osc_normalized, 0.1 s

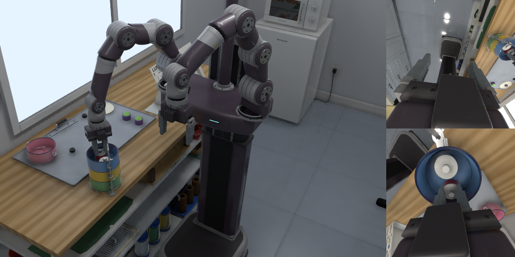R 401 -310 159, 0 1 -100, 87 -50 0, 28. L 410 57 387, 0 0 -100, 0 -100 0, 94. Base. Camera 1352 652 1174, -72 -41 -56, -51 86 4

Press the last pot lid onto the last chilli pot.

[0.016, -0.002, 0.061, 0.000, 0.000, 0.000, 0.40, 0.000, 0.000, 0.000, 0.000, 0.000, 0.000, -1.00, 0.000, 0.000, 0.000]
